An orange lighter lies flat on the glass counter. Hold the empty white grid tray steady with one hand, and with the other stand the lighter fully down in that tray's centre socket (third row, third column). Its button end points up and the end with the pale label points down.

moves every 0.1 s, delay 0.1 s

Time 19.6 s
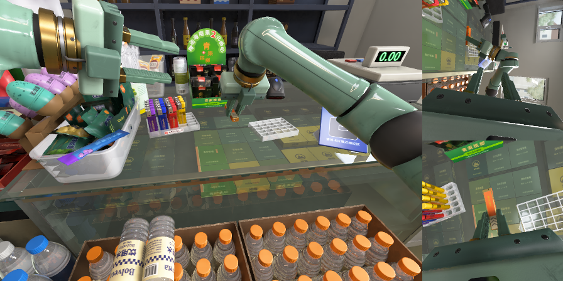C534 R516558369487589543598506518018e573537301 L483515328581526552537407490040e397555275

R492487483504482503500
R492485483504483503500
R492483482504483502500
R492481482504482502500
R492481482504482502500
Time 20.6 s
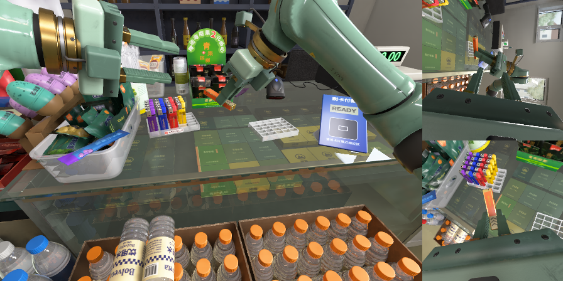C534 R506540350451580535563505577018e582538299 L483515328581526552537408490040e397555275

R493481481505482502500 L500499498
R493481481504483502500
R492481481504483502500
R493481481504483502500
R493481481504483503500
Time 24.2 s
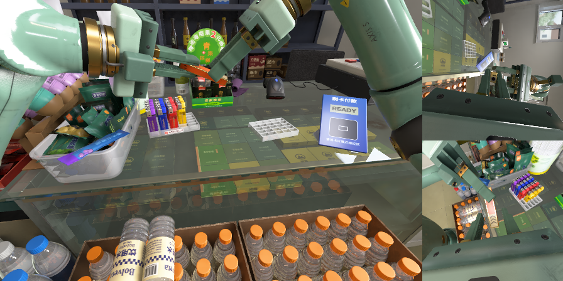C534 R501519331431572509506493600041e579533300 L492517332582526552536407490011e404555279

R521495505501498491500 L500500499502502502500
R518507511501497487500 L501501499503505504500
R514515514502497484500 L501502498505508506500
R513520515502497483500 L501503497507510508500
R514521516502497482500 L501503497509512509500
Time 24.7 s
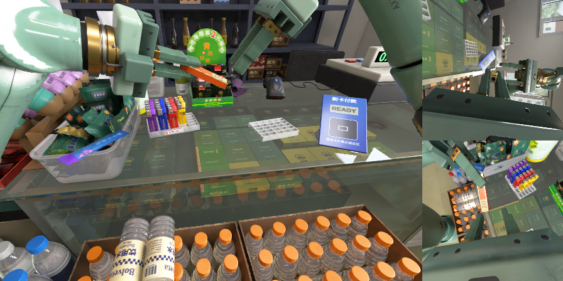C534 R511519335445583507501492600041e580524298 L493518331584528547540410483011e404554279

R513521516502497482500 L502504497509513510500
R513521516502497482500 L502504497509513510500
R513521516502497482500 L502504496509513510500
R514520516502496481500e486488499 L502504496509513510500
R514520516502496481500e488487497 L501504497509513510500
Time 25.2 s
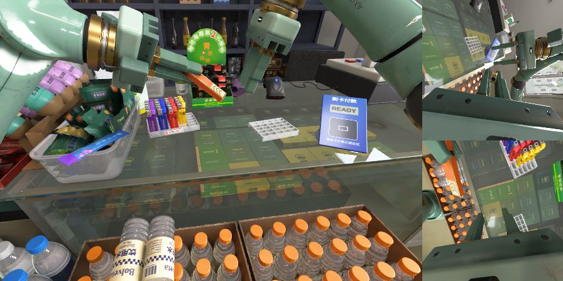C534 R519531344475597506491491599041e574519298 L493520330587537532548423458011e404549280

R514519516503497482500e487490499 L501504497509513510500
R513519517503497482500e483495501 L501504497509513510500
R514518517502497482500e482499501 L501504496509513510500
R514518517502497482540e480500502 L500505496509513511500
R513518517502496482540e480502501 L500505497510513511500
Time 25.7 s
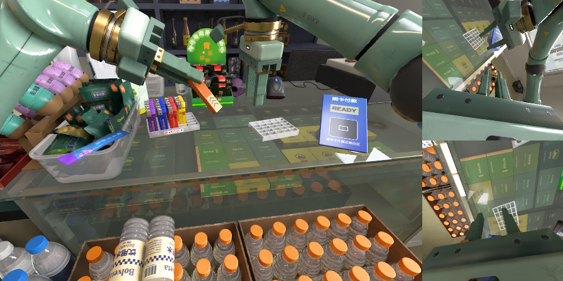C534 R527541353509599508482494598041e565514298 L494523328586549518547441434011e406542281

R513518516502496482535e481504501 L501504497510513510500
R513519516502497483500 L501504497509513510500
R512520516502497484500 L500505499509513510500
R510523512502497488500 L500504499509513510500
R507525506502498492500 L500504497509513510500
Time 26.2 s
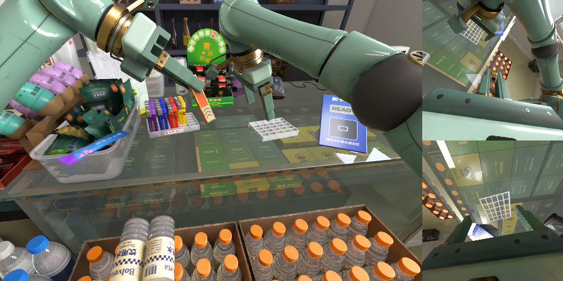C534 R534552362540591511474500597097e554518299 L494526328578562507537463414011e409533282

R505524503 L500504497509513511500
R503520501 L499504498510513511500
R501512500 L500504498510513510500
R500505499 L500504498509512510500
L499503498509512510500
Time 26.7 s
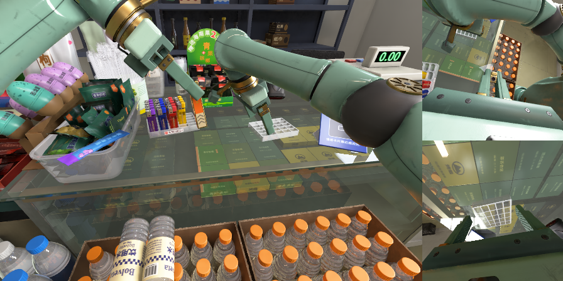C534 R537563364546588513472500596097e556526301 L494529327566575501518485403011e414525282

R500500499 L499503498508512509500
L500503499506509507500
L500502500504505505500
L499500499502502502500
hold
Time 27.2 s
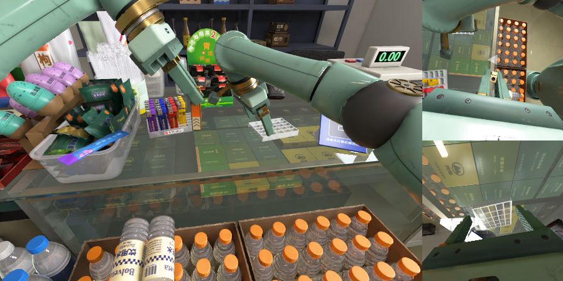C534 R537564364546588513472500596097e557526301 L493531327554584500501499400011e418518282

L500499499
hold
hold
hold
R500502500
R499505501
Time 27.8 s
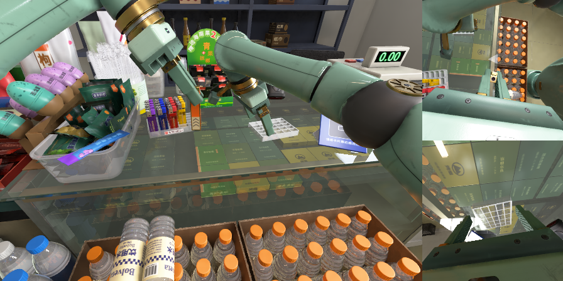C534 R537564364546588513472500596097e557526301 L493531327554584500501500400011e418518282

R499509501
R500511500
R501509499
R501506499500501500500
R501503499
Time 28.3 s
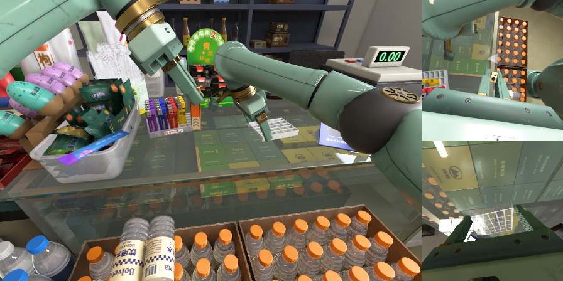C534 R537569365546588513472500596097e557529302 L493531327554584500501500400011e418518282

hold
hold
R500499500500500500460
R500499500500500500460
R500499499500500500460
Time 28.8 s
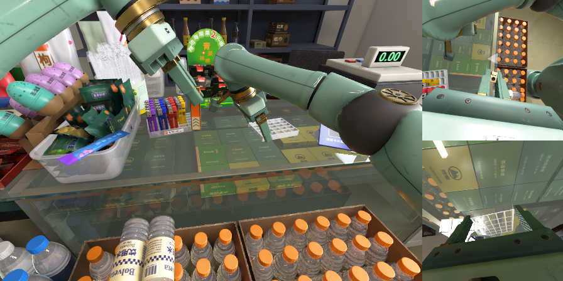C534 R537570365546588512473500596086e557529302 L493531327554584500501500400011e418518282

R500499499500500500490
R500499499500500500490
R500499499500500500490
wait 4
R500495499
R500491499501498500500
R498489498501495500500
R497489496500491500500
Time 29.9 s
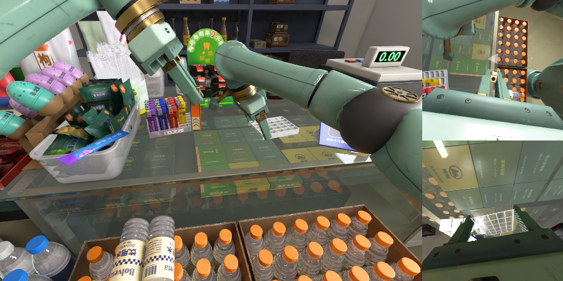C534 R537568365546588513472500596086e557528302 L493531327554584500501500400011e418518282

R496491494499487500500
R495494493500483500500
R494497493500481500500
R494498493500481500500
R494497492500482500500
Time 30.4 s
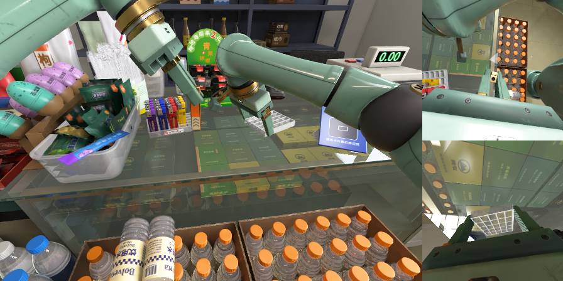C534 R534564362541588525448500585086e565528302 L493531327554584500501500400011e418519282

R493497492500482500500
R493497492500481500500
R493498492500481500500
R494498492500481500500
R493497492500481500500
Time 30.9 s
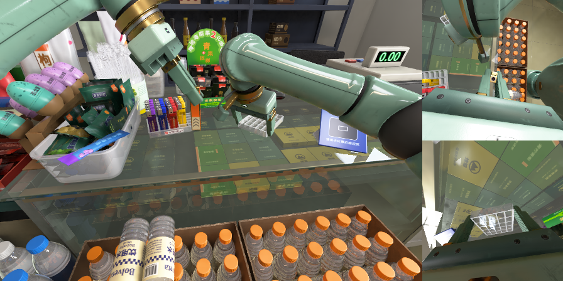C534 R530563358529588538421500561086e574532301 L493531327554584500501500400011e418518282

R493498492500482500500
R493498492500482500500e508515499
R492498492500481500500
R493499492500481500500
R493499491500481500500
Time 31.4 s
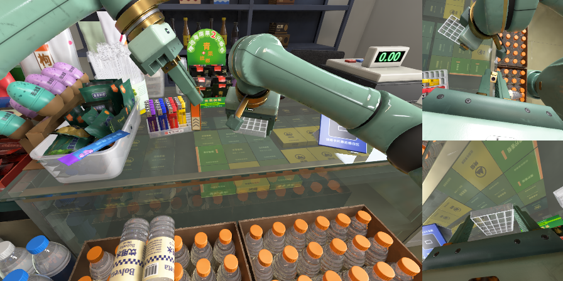C534 R526563354514588545404500530086e579539300 L493531327554584500501500400011e418519282

R492499491500481500500
R492499491500482500500
R493499491500482500500
R493499490500481500500
R492499490500481501500
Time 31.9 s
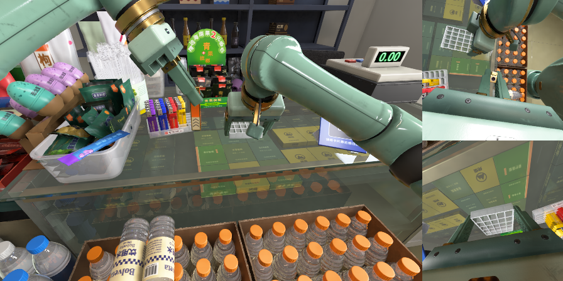C534 R522562350498588547400501494086e583545299 L493531327554584500501500400011e418519282

R492499490500481500500
R493498490500481500500
R493498490500481500500
R493499490500481500500
R493499490500482500500
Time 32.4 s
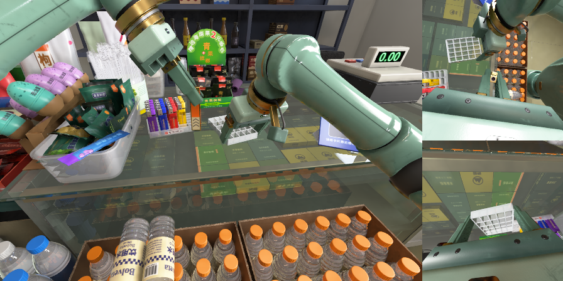C534 R518562345481588543409500459086e585551298 L493531327554584500501500400011e418519282

R493499489500482501500
R493498489500481501500e498511499
R493499489500481500500
R493499489500481500500
R493498489500481500500
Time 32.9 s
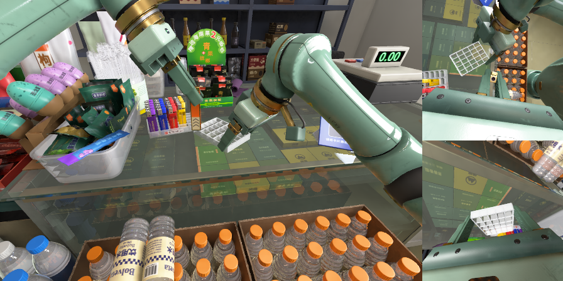C534 R514562339467588533429500429086e585556297 L493531327554584500501500400011e418519282

R493498489500482500500
R493499489500482500500
R494499489500481500500
R494499489500481500500 L500500499
R494499488500482501500 L502503499500501500500
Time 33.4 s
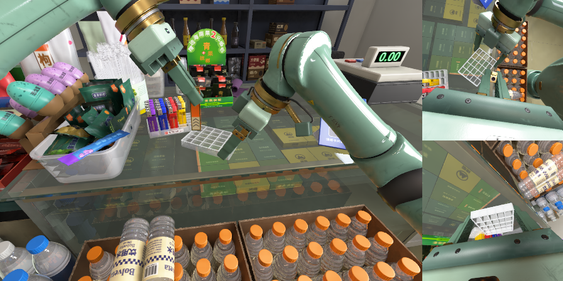C534 R510561334457588519459500409086e583558297 L493531327554584500501500400011e418518282

R494499488500482501500 L503507499
R495498489500483500500 L506512500
R495498490500484500500 L507515500
R496499492500488500500 L506514499501501500500
R498499495500492500500 L504510499
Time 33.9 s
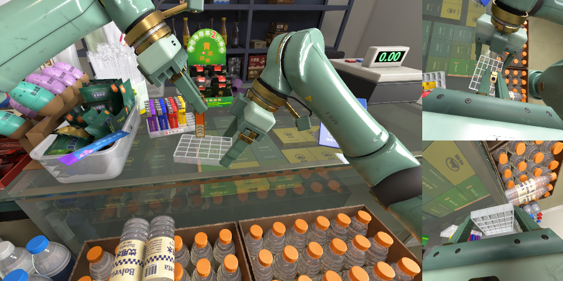C534 R507561328453588504491500400086e580559298 L495536327554584500500500400011e418522283

R499499497500495500500 L502505499
L501502499
R500499499
hold
hold
hold
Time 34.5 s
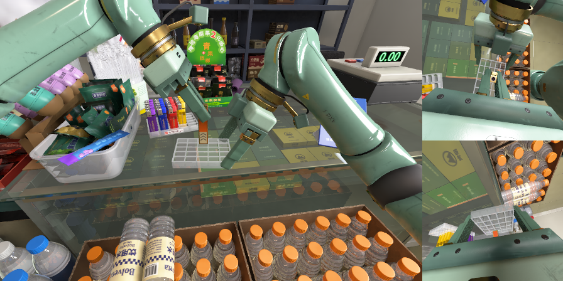C534 R506561327453588500499499400086e579558298 L497539327554584500499500400011e418524283

L500502499499500501500
L500505498
L500506498499499501500
L500505498499499501500
L500503498
hold
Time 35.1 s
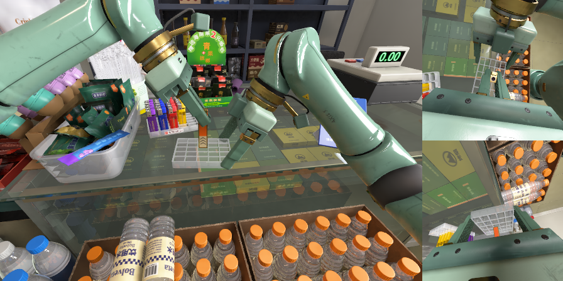C534 R506561327453588500499499400086e579558298 L497542326553585499500499400011e418525283

hold
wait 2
L500500499500500501500
L500501499
L500503499
L500504499499499500500
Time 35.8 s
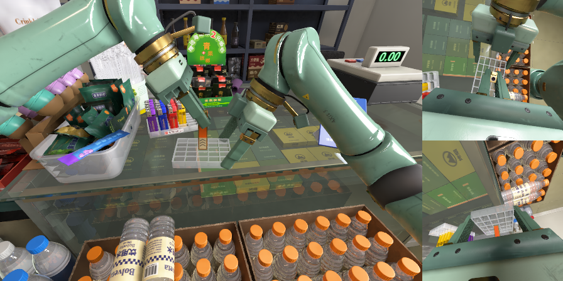C534 R506561327453588500499499400086e579558298 L497542326552585499500499400011e418525283

L499506499
L499507499500500500500
L500506499
L500503499
L500501499
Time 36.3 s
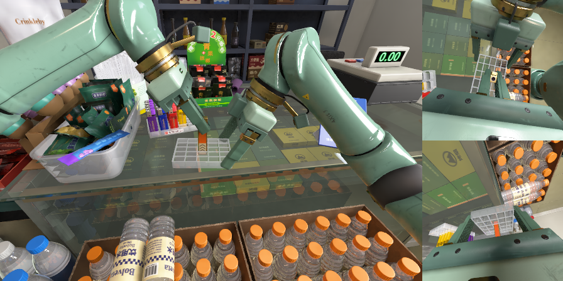C534 R506561327453588500499499400086e579558298 L496546326552585498501498400011e417527284

hold
hold
L500500499500500500529
hold
hold
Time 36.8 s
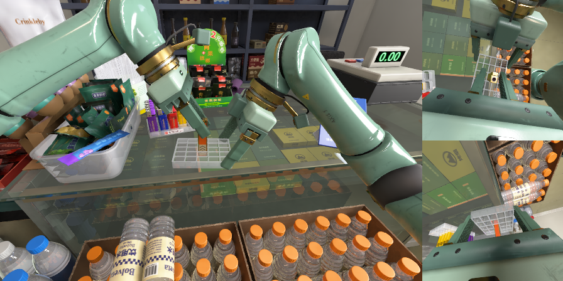C534 R506561327453588500499499400086e579558298 L496546326552585499501498400040e417527284

hold
L499497499
L495489499
L490478499
R501499501501503500500 L485465499
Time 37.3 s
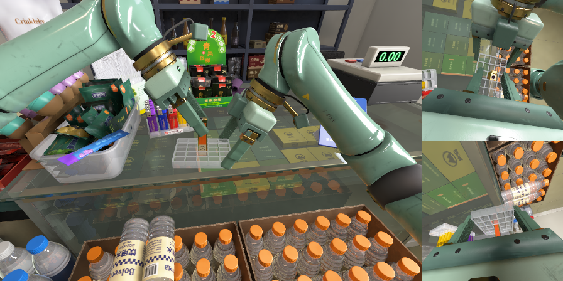C534 R506561327453588500499499400086e579558298 L495543326552585498501498400040e417526283

R502500503501507500500 L481455500
R504500506500512500500e502503499 L480450499
R505499508500516500500 L481451499
R505500509500518500500 L485460499
R506500510500518500500 L490471499
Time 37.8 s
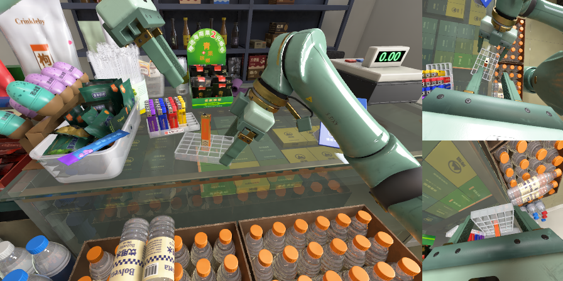C534 R508561330454588510479500402086e581559298 L485519326552585499501498400040e417511279

R506500510500518500500 L495485499
R506499510500519500500
R506500510500519500500
R507500510500519500500
R507500510500519500500 L500499499
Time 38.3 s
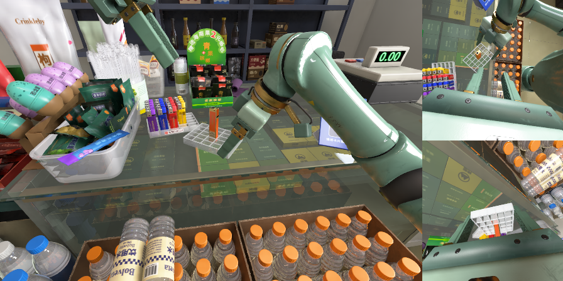C534 R511562336461588525446500416086e584557297 L483514326552585498501498400040e419505277

R506499510500519500500
R507499510501519500500e500496501
R507500509501519500500
R507500509500518500500
R508499509500518500500
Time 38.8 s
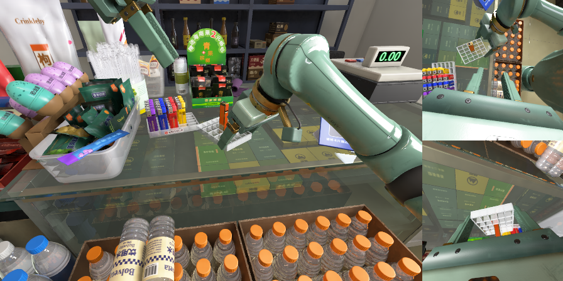C534 R515562342472588538419500441086e585554297 L483514326552585499501498400040e419505276

R508500509500519500500
R507500509500519500500
R507500509500519500500
R507499508500519500500
R508499508500518500500
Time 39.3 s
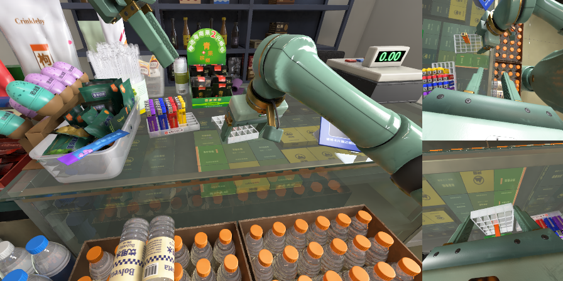C534 R519562347487588545404500473086e585549298 L483514326552585499501498400040e420505276

R508500508500518500500
R507500508500519500500
R507500508500519500500
R508499507500519500500
R508499507501519500500
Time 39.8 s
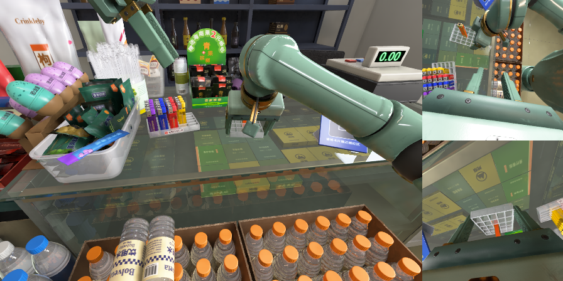C534 R524562352504588547400500509086e583542299 L483514326552585499501498400040e420505276

R507499507501519499500
R507500507500518499500
R507500507500518500500e490492502
R508501507500519500500
R507502507500519500500
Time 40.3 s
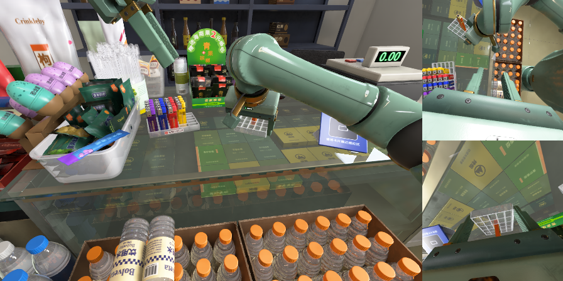C534 R528563356521588543410500543086e578536300 L483514326552585499501498400040e420505276

R507501507500519500500
R507502506500519500500
R507502506501519500500
R507502506500518500500
R507502506500518500500
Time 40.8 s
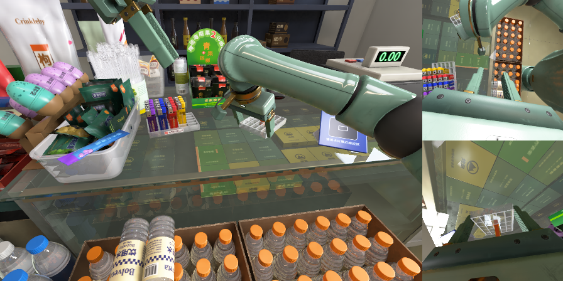C534 R532565360535588533431500573086e571531301 L483514326552586499501498400040e419505276

R506502506500519500500
R506502506500519500500
R506502506501518500500
R506503505501517500500
R505505504500514500500
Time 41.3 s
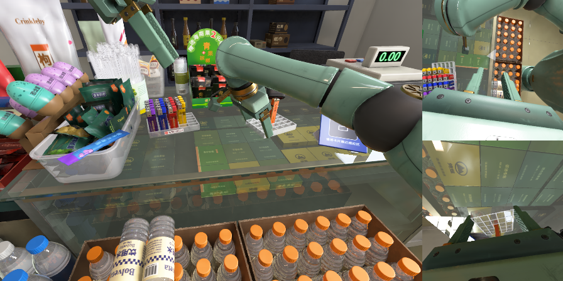C534 R536566363543588519461500592086e562528302 L483514326552586499501498400040e419505276

R503506503500510499500
R502506501
R500505500500501500500
hold
R500500499
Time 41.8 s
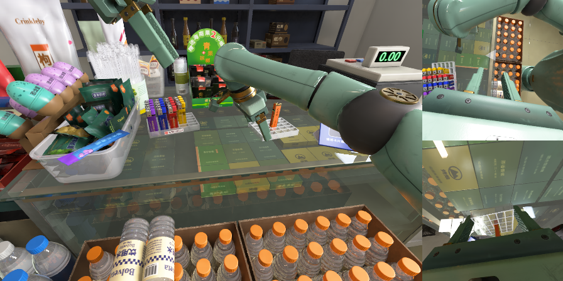C534 R537570365546588513473500596086e557529302 L483514326552586499501498400040e419505276

hold
hold
R500499499500500500511
hold
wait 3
R500495499
